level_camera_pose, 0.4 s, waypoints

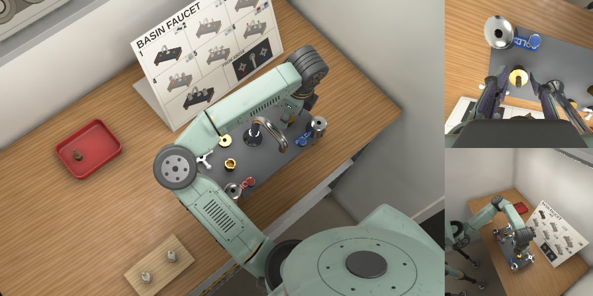R 234 1212 595, 0 100 0, -57 0 -82, 44. Base. Camera 1328, 4 92 38, 100 -5 0
R559803399500600500443500418044 B500500500

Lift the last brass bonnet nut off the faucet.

R559803399500600499400500494044 B499500500
